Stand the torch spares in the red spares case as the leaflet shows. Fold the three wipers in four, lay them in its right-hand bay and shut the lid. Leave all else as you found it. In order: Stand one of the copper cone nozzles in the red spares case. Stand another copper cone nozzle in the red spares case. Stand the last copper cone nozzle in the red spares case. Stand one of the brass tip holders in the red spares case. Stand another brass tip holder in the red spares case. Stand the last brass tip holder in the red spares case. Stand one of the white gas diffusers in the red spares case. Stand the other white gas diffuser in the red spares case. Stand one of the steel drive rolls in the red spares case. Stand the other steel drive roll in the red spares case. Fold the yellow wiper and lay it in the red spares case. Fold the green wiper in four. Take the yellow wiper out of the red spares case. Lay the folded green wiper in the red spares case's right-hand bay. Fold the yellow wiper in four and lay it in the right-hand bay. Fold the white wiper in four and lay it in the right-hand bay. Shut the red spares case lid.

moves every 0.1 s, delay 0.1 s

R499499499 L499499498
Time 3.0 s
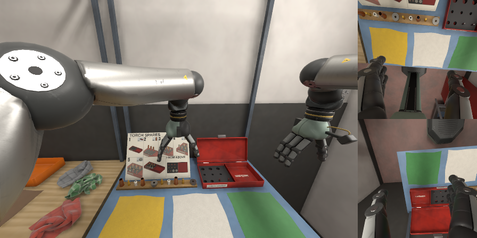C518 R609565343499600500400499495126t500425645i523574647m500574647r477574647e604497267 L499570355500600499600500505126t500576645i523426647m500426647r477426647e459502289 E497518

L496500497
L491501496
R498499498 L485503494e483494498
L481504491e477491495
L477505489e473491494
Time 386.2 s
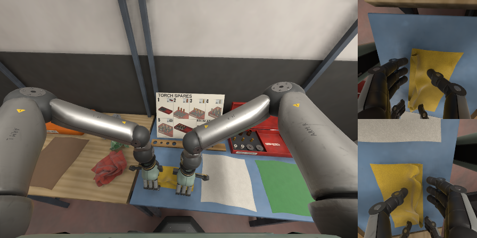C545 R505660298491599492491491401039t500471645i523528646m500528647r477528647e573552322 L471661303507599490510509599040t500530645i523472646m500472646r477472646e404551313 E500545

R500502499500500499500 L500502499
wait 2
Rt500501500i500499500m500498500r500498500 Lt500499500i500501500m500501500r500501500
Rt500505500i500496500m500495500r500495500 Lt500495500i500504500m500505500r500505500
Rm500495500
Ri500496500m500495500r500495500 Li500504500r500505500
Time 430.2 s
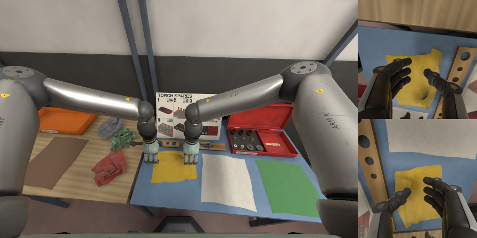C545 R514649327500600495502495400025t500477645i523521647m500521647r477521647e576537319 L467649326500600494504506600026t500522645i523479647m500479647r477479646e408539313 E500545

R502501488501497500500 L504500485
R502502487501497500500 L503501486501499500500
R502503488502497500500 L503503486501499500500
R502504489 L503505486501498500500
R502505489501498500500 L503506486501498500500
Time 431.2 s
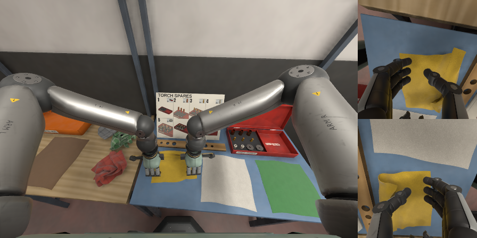C545 R516654316500600500510500401025t500477645i523521647m500521647r477521647e577540320 L470654313500600498499502600026t500522645i523479647m500479647r477479646e409544315 E500545

R501504494500499500500 L502504493
R501503495501499500500 L501503494501499500500e504501501
R501502496501499500500 L501503496
R501501497e497499500 L501502497
L500500497
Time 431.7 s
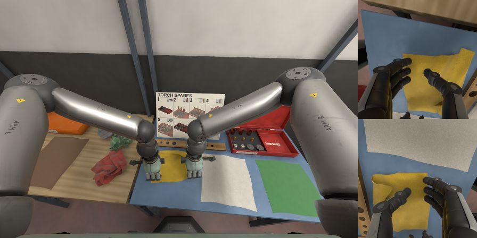C545 R517655314500600501512500401025t500477645i523521647m500521647r477521647e576541320 L471656311500600500498500600026t500522645i523479647m500479647r477479646e410544315 E500545

hold
hold
hold
R500502499 L501502499
R500505499 L500505498
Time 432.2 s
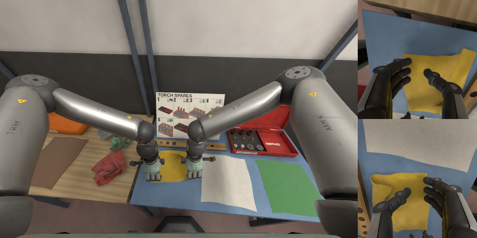C545 R517656314500600501512500401025t500477645i523521647m500521647r477521647e576541320 L471657311500600500498500600026t500522645i523479647m500479647r477479646e410545315 E500545

R500507499 L500507498
R500509499500499500500 L500508497500499501500
R500510499 L500509497
R500509499 L500509497501499500500
R500508499 L500508497
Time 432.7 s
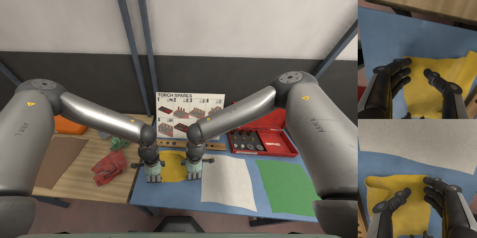C545 R517661314500600500513500401025t500477645i523521647m500521647r477521647e575545321 L471662310500600500496500600026t500522645i523479647m500479647r477479646e411548316 E500545

R500506499 L500505497
L500502499
R500500499
hold
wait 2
R500500499 L500501499
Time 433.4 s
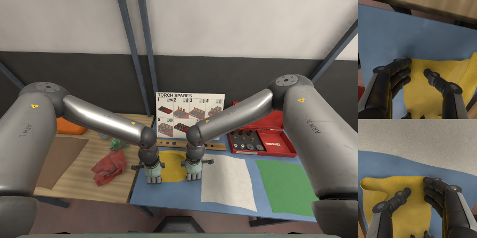C545 R516663314500600500513500401025t500477645i523521647m500521647r477521647e574546321 L471663309500600500496500600026t500522645i523479647m500479647r477479646e411550316 E500545

R500501499
R500502499 L500502499
R501502499
L500502499
Li500499500
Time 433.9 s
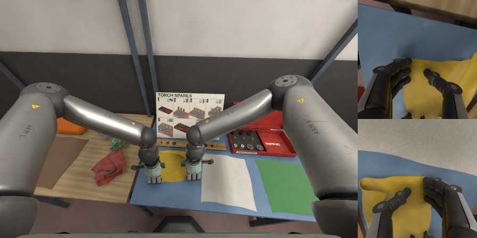C545 R516663314500600500513500401025t500477645i523521647m500520646r477520646e574547322 L471664309500600500496500600026t500523645i523480646m500479646r477480646e411550317 E500545

Lr500499501
R500502500500500500500
Rm500501500
Lm500500501
R501502499t500501500i500499500m500499500r500499500 Lt500499500i500500501m500501501r500500501
Rt500504500i500495500m500496500r500496500 Lt500495500i500504500m500504500r500504500
Lm500505500
Rt500504500m500496500r500496500 Li500505500m500505500r500504500
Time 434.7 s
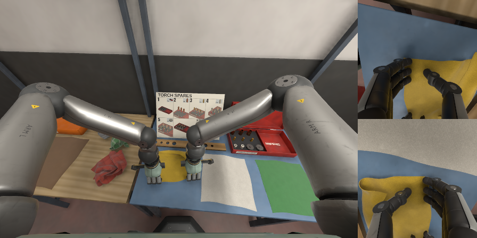C545 R516663314500600500513500401020t500480645i523518646m500518646r477518646e575547322 L471664309500600500496500600020t500520645i523482646m500482646r477482646e411550317 E500545

Rt500504500i500496500m500496500r500496500 L500501500t500495500i500504500m500504500r500504500
Rt500504500i500496500m500496500r500496500 Li500504500m500504500
Ri500496501m500496501 Lt500496500i500504500m500504500r500504500
Rt500504501i500496501m500496501r500496501 L500502499t500496500i500504500m500504500
Ri500496501m500496501 Lt500496501i500504501m500504501r500503501
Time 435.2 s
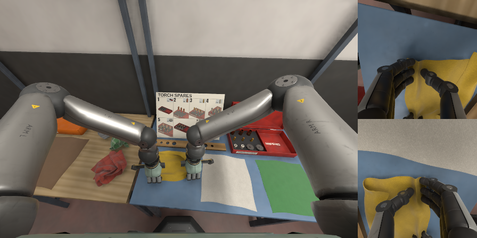C545 R516663314500600500513500401010t500484644i523512647m500512646r477513646e575547322 L471664310500600500496500600009t500515645i523488646m500488646r477487646e411550317 E500545

Rt500504500i500495500m500495500r500496500 Lt500496501i500504501m500503501r500503501
Rt500505500i500495500m500495500r500495500 Lt500495500i500504500m500504500r500503500
R500502500t500505500i500494500m500495500r500495500 L500502499t500494500i500505500m500505500r500504500
Rt500504500i500495500m500495500r500496500 Lt500494499i500505500m500505500r500505500
Rt500505500i500495500m500495500r500495500 Lt500494499i500505500m500505500
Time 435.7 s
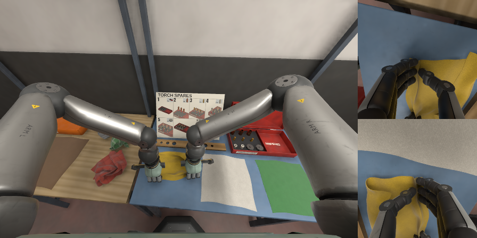C545 R516663315500600500513500401001t500489645i523505647m500508647r477507647e574547322 L471663310500600501496499600000t500510646i523494647m500492647r477492646e411550317 E500545

Rt500501500i500495500m500499500r500495500 Lt500493499i500505500m500506500r500504500
R501502499r500495500 L500502498t500498499i500505500m500501500r500505500
Rt500504498i500498499m500496498r500499499 Lr500505500
Rt500509496i500497498m500494498r500498498 Lt500496498i500501499m500503499r500499500
Rt500513494i500495497m500491497r500496497 L500502498t500491496i500502498m500506498r500501499
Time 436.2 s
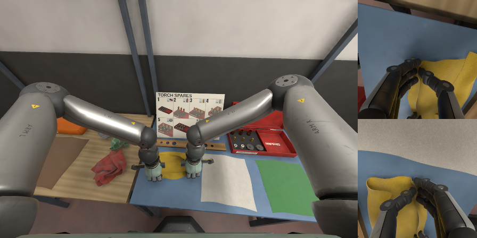C545 R516663315500600500513500401001t500489645i523500646m500508647r477502646e575546322 L471663310500600501496499600000t500511646i523499647m500493647r477498647e412550317 E500545

R501501498t500515493i500495497m500490496 Lt500486494i500504497m500508497r500503498
Lt500483492i500506497m500510496r500505497
R500502499m500490497
Lt500484493i500503499
hold
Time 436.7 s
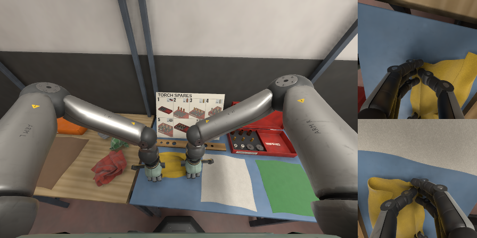C545 R516663314500600500513500401000t500491645i523496644m500508647r477500644e574547321 L471663310500600501496499600000t500509646i523504644m500492647r477501644e412550317 E500545

hold
Lr500501500
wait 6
R501500498t500512495m500491497 L499500499t500486493m500510497
R500497498t500511495i500500501r500499500 L499498499t500487494i500499500m500509497r500499500
R500494499t500510496i500501501 L499495499
R500491499500501500500m500491497 L500491500t500488495i500499501m500509497
R500488499t500509496 L500488500t500489495i500499501
R500487499500501500500i500501500m500492497r500499500 L500487500499500500500m500508497
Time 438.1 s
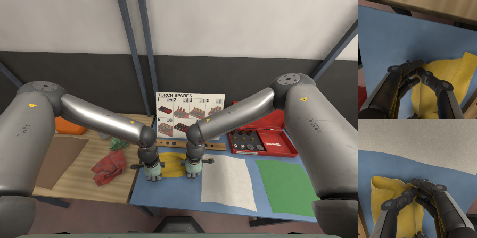C545 R516660314500600500512500401000t500491645i523497644m500509648r477500645e575544321 L471661310500600500496500600000t500509646i523503644m500492647r477499644e411548316 E500545

R500485499t500508496r500499500 L499486501
R499483499499502500500r500500499 L498484502
R498481498498503500500r500500499 L498482502499501500500
R498480498498503500500t500508497 L498481501498502500500m500509497
R498480498498503500500 L498480501497502500500t500490496
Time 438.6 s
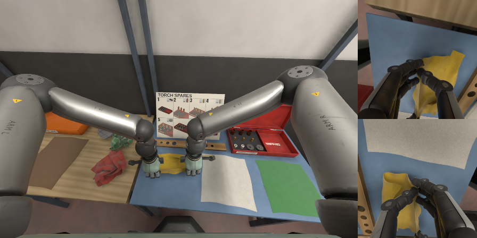C545 R516651314500600498509498400000t500492645i523497644m500509648r477501645e577538320 L470652311500600498497502600000t500508646i523503645m500491648r477499645e408541314 E500545

R497480497497504500500e502487497 L497480502497502500500i500499500e496484496
R497480497497504500500r500499500e501486497 L497480502498502500500t500491496
R498480496498504500500 L498481501498502500500
R498480495498503500500 L498481499498502500500
R498480495497503500500 L498480499498502500500
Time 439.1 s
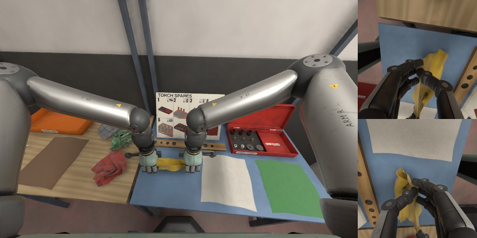C545 R514641312500600494502494400000t500492645i523497644m500509648r477501645e579531318 L468642312500600494501506600000t500507645i523502645m500491648r477499645e405534311 E500545

R497481494497503500500 L497480498497502501500
R497482492497502500500 L497481496497501501500
R498481491497502500500 L498481495497501500500
R498482491497502500500 L498481494497501500500
R497482491497502500500 L498481493497501500500
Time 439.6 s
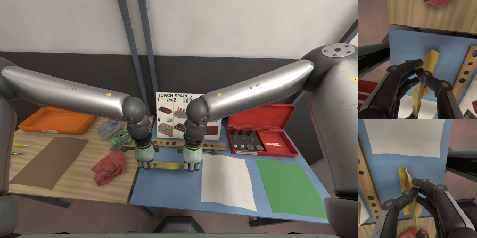C545 R513630309499599489497489401000t500492645i523497644m500509648r477501645e580527316 L467631310500599489504511599000t500507645i523502645m500490648r477499645e402528307 E500545

R498482490497502500500 L498482492496501501500
R498483489497502500500 L498482491496501501500
R498484488497502500500 L498483490497501500500e498490494
R498483487497502500500 L498483489497501500500e497489493
R498484487497501500500 L498483488497501500500
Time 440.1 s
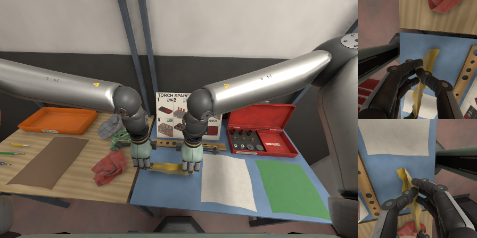C545 R511621303499599483494483402000t500492645i523497644m500509648r477501645e582522314 L465622306499599483506517598000t500507645i523502645m500490648r477499645e400522304 E500545

R498486487497500500500e502492497 L499485488497501500500
R499487488497500500500e502492497 L499487489497500501500
R499489489497501500500 L499489490497500501500
R499490490 L499490491497501500500
R500491491498500500500 L499492492
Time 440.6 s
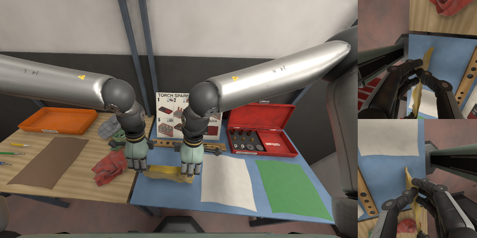C545 R510614297498598478492478403000t500492645i523497644m500509648r477501645e582519312 L465615300498598478507522597000t500507645i523502645m500490649r477499645e398519301 E500545

R500493492498500501500 L499493492498500500500
R500495494 L500494494
R500496495499500500500 L500495496
R500497497
hold
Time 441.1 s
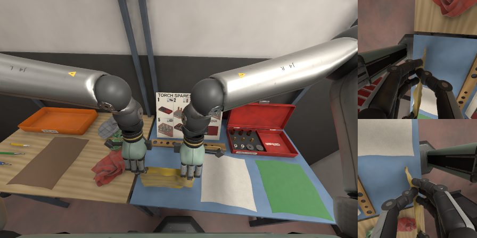C545 R510611294498597476492476403000t500492645i523497644m500509648r477501645e583518312 L464612298498597476507524597000t500506645i523502645m500490649r477499645e397518300 E500545

hold
hold
hold
hold
hold
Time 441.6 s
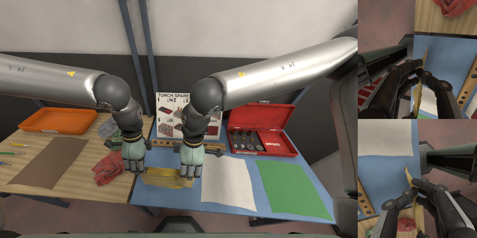C545 R510611294498597476492476403000t500492645i523497644m500509648r477501645e583518312 L464612298498597476507524597000t500506645i523502645m500490649r477499645e397518300 E500545

hold
hold
hold
hold
hold
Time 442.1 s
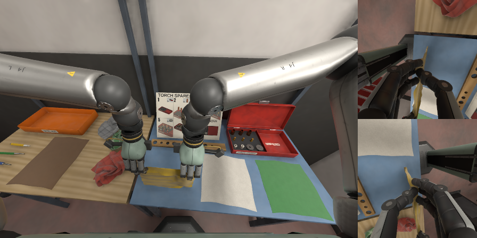C545 R510611294498597476492476403000t500492645i523497644m500509648r477501645e583518312 L464612298498597476507524597000t500506645i523502645m500490649r477499645e397518300 E500545

hold
hold
hold
hold
hold
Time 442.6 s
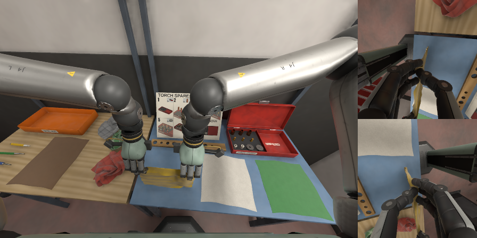C545 R510611294498597476492476403000t500492645i523497644m500509648r477501645e583518312 L464612298498597476507524597000t500506644i523502645m500490649r477499645e397518300 E500545

hold
R500498499 L501498499
R500496500 L501496499
R501494500 L501494500e503492497
R501493501 L501493501e504490496
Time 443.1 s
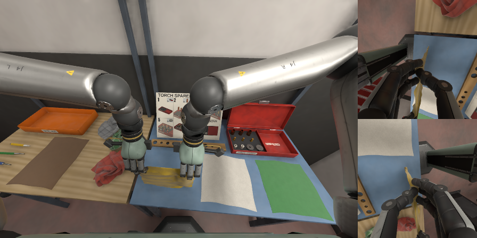C545 R510610294498597476492475403000t500492645i523497644m500509648r477501645e583518311 L464611298498597476507524597000t500506644i523502645m500490649r477499645e397517299 E500545

R501495503 L501494503e505490497
R501498505501501500500 L501497505501501500500e507493499
R501503507 L501502507e505497501
R501508507501500500500 L501508507501500500500
R501511508502499500500 L501510508
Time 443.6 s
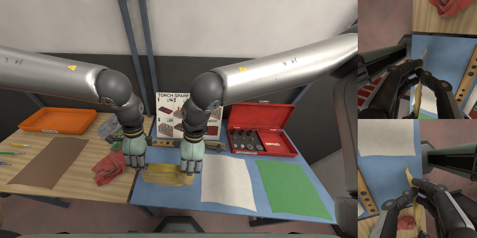C545 R510610298498597477492477403000t500492645i523497644m500509648r477501645e583518312 L465611302498597477508523597000t500506644i523502645m500490649r477499645e399514299 E500545

R501511508502500500500 L501511508502500500500
R501512509 L501512509
R501512510502500500500 L501513509502500500500
R502513510 L501513510
R501513510 L501512511
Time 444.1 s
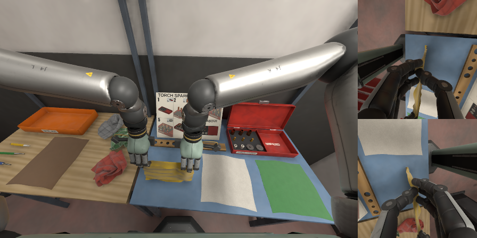C545 R511617304498598479492479403000t500492645i523497644m500509648r477501645e582521313 L465618307498598479508521597000t500506644i523502645m500489649r477499645e401518303 E500545

R501513511501500500500 L501512511501500500500
R502512511 L501512511
R502512510501500500500e496503502 L501513510501500500500
R501512511e495504503 L501512510
R501512511502500500500 L501512510501500500500
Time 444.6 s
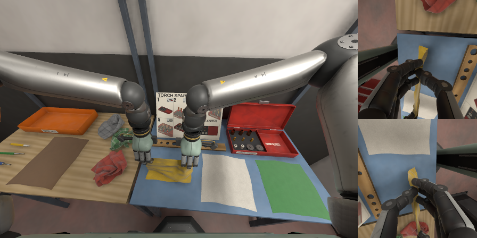C545 R511625310498598480492480402000t500492645i523497644m500509648r477501645e580525315 L465625314498598480508520598000t500505644i523502645m500489649r477499645e404522306 E500545

R502512511 L501512511e503512507
R502512510 L501512511501500500500
R501512511 L501512511501500500500
R501512511501500500500 L501512511502500500500
R502513511 L501513511
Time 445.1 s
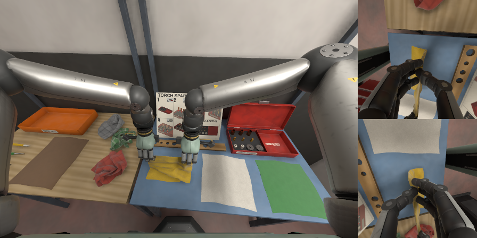C545 R511632317498598481492481402000t500492645i523497644m500509648r477501645e579529317 L466632320498598482508519598000t500505644i523502645m500489649r477499645e406527309 E500545

R502512511501500500500 L501512511
R502511511502500500500 L501512511501500500500
R502511512 L501511512
R501512512 L501511512501500500500
R501511512501500500500 L501511512501500500500
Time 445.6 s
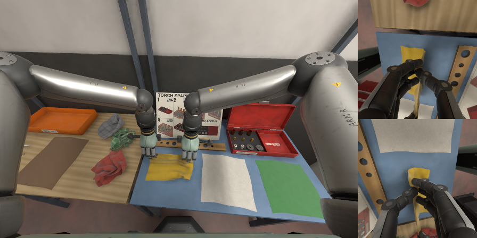C545 R512639324498599483492483402000t500492645i523497644m500509648r477501645e577533318 L466639328498598483508518598000t500505644i523502645m500489649r477499645e410532312 E500545

R501511512 L501510512
R502511512501500499500 L501510512502500500500
R502510512 L501511512
R501510511501500500500 L501510512
R501510510 L501509511
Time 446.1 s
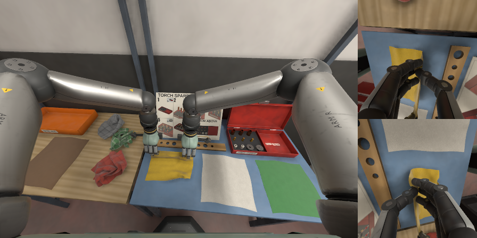C545 R512645331499599484492484402000t500492645i523497644m500509648r477501645e574537320 L467645335498599484508516598000t500505644i523502645m500489649r477499645e413536315 E500545

R502509510501500500500 L502508509501500500500
R502507509502500500500 L501508508
R501506507e495502501 L500507507501500500500
R501506506 L501506507
R501505506 L501504506501500500500
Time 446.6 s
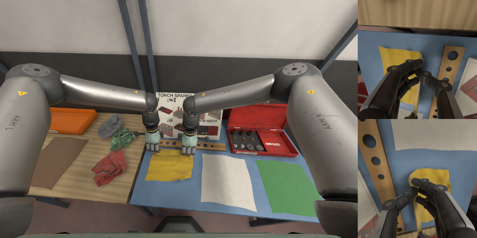C545 R513649336499599486492486401000t500492645i523497644m500509648r477501645e572539320 L467650340498599485508515599000t500505644i523502645m500489649r477499645e416539316 E500545

R501504504 L500503504
R501503503 L500503503
R501502502 L501502502
hold
L500500499
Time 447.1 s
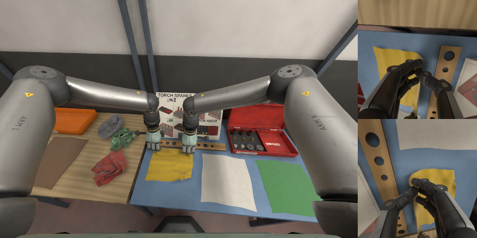C545 R513651338499599486492486401000t500492645i523497644m500509648r477501645e571540321 L467651342498599486508515599000t500505644i523502645m500489649r477499645e417540317 E500545

hold
hold
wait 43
R500499498 L500499498
R500498496 L499498496
R499497494 L499497494
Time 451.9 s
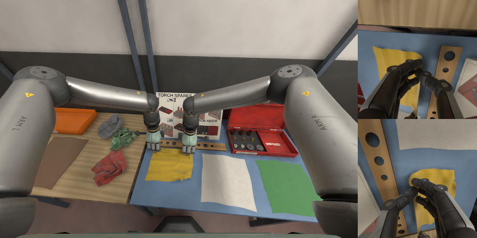C545 R513651338499599486492486401000t500492645i523497644m500509648r477501645e571540321 L467651341498599486508515599000t500505644i523502645m500489649r477499645e417540317 E500545

R499496493499500500500 L499496493499500500500
R499496492498500500500 L499496492e499495499
R499496491 L498496490498500500500
R498496489498500500500 L498495489498500500500
R498495488498500500500 L498495488498500500500
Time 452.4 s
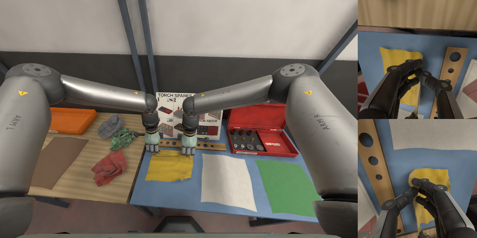C545 R512649334499599483492483402000t500492645i523497644m500509648r477501645e572539320 L466650337498599483508517598000t500505644i523502645m500489649r477499645e415538316 E500545

R498496487498500501500 L498496487498500500500
R498497487498500501500 L498497486498500500500
R498498486497500500500 L498497486498500500500
R499498487497500500500 L498498486498500500500
R499500487497500500500 L498500486497500500500
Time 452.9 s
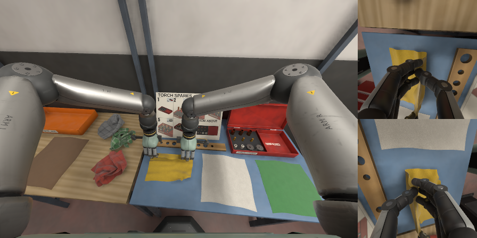C545 R511648327498598479492479403000t500492645i523497644m500509648r477501645e573539320 L465648330499598480508521598000t500505644i523502645m500489649r477499645e412537315 E500545

R499501487 L499501486497499501500
R499502487498500500500 L499502486497499501500
R500502487498500501500 L499503487498500500500
R500503487497500501500 L499503487498500500500
R500504487 L500504486498500500500
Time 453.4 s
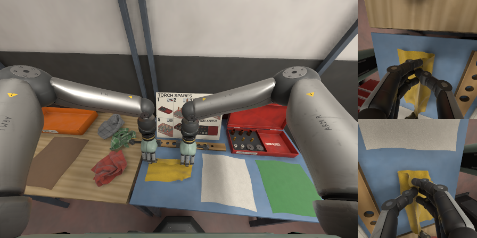C545 R510649320498597474492474404000t500492645i523497644m500509648r477501645e574542321 L465650323498597475508525596000t500505644i523502645m500489649r477499645e410539314 E500545

R499505487498500500500 L500505487498500500500
R499506488498500500500 L499505488498500500500
R499506489e497503501 L499506488498500500500
R500506489499500500500 L499506488
R500506489 L500506490499500501500
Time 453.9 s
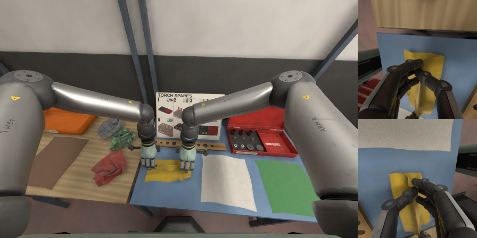C545 R510653314498596472492471404000t500492645i523497644m500509648r477501645e573544321 L464653317498596472508528596000t500505644i523502645m500489649r477499645e409542314 E500545

R500506490499501500500 L500506491
R500505493 L500505492499500500500
R500503495499500501500 L500503493
R500502495 L500502495
R500501496 L500502496499500500500
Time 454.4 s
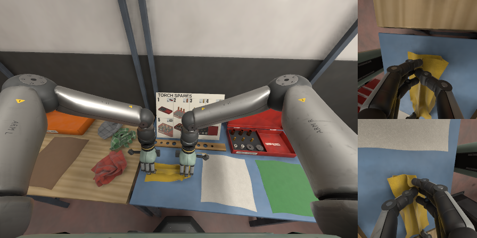C545 R510655311497595470492470405000t500492645i523497644m500509648r477501645e574547321 L464656313498595470507530595000t500505644i523502645m500489649r477499645e409544315 E500545

R501501497
hold
hold
R500499499
hold
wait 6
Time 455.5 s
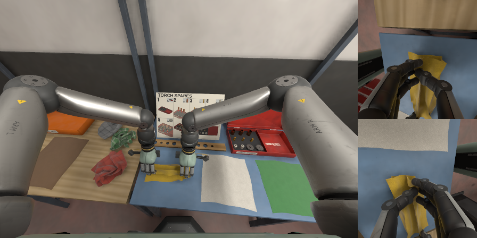C545 R509656311497595470492470405000t500492645i523497644m500509648r477501645e574547321 L464656313498595469507531595000t500504644i523502645m500489649r477499645e409544315 E500545

hold
hold
hold
hold
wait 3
R501499500 L500499500
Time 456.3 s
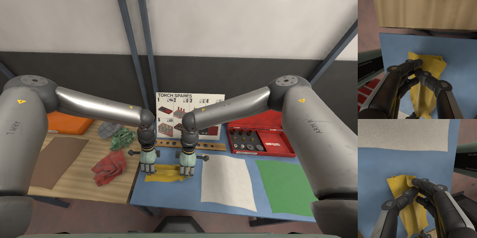C545 R509656311497595470492470405000t500492645i523497644m500509648r477501645e574547321 L464656313498595469507531595000t500504644i523502645m500489649r477499645e409544315 E500545

R501500502499500500500t500506497 L500500502t500495498
R500500504 L500500503t500496498r500500501
R500500505m500492497r500500501 L500500504m500511496
R501500506499500500500t500505497i500501500 L500500506499500500500
R501500506t500505498i500501501 L501500507
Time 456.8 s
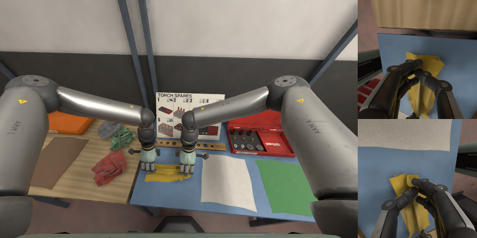C545 R510656313497595468492468406000t500492645i523497644m500509648r477502646e573547321 L464657316498595469507531595000t500505644i523502645m500489649r477498646e410545315 E500545

R501501507499500500500 L501500506499501501500t500496499
R501501507r500499499 L500501506499501501500i500499501e509499503
R500502506498500500500 L500502505498500500500e510499503
R500502505496499500500 L500503504496500500500e510502504
R500504501495500500500 L500504499495500501500i500501500e509508504
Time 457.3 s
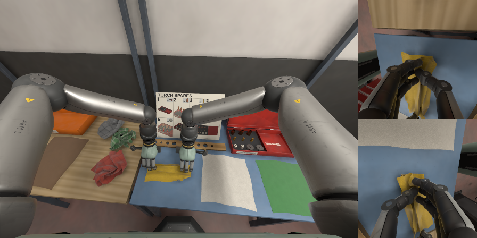C545 R509657317497593464493464407000t500492645i523499645m500509648r477501646e571548322 L464658319497593464508536593000t500505644i523501646m500489650r477498646e414545317 E500545

R500505496495500500500 L500505495495500501500e508510503
R500504494495500500500 L500504494496500500500e506506502
R501503494496500500500 L500502494497500500500
R501503494 L500502495497500500500
R500501496499500500500 L500501496
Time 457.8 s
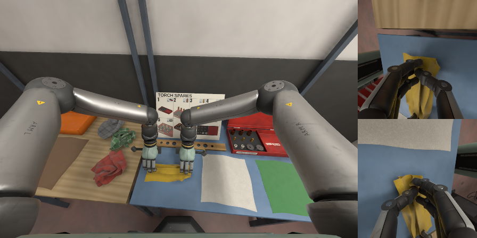C545 R509659315497590457493457410000t500492645i523499645m500509648r477502646e569551322 L464660317497590457508543590000t500505644i523502645m500489650r477498646e416547318 E500545

R500500498
hold
hold
hold
hold
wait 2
